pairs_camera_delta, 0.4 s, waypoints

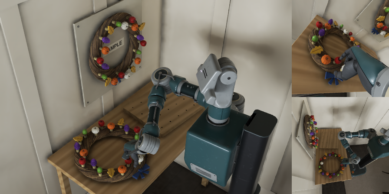R -65 286 1597, -2 77 64, -58 -53 62, 29, tips 15 16 124, 15 77 125, 6 44 74, -10 41 66, -22 40 59. Base. Camera 1317, 0 -78 -62

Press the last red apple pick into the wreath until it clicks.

position x=+1 y=+8 z=+7 rotation rx=-0.4 ry=-0.7 rz=+0.0 grip=+1 thumb thumb_x=+0 thumb_y=+0 thumb_z=+0 index index_x=+0 index_y=+0 index_z=+0 middle middle_x=+0 middle_y=+0 middle_z=+0 ring ring_x=+0 ring_y=+0 ring_z=+0 little little_x=+1 little_y=-1 little_z=+1 | base forward=+0 left=+0 turn_left=+0.1
